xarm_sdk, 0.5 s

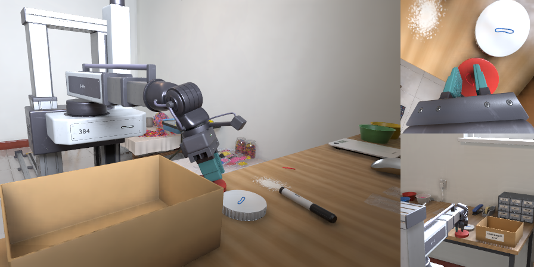R 671 102 39, 34 26 -91, 61 -79 0, 27. Camera 1084 -286 265, -75 62 -23, 63 78 4
arm.set_servo_cartesian([670.9, 102.0, 39.2, -180.0, -25.2, 37.8])
arm.set_gripper_position(244)

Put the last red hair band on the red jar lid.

arm.set_servo_cartesian([672.7, 138.8, 51.7, -179.9, -32.9, 38.3])
arm.set_gripper_position(243)
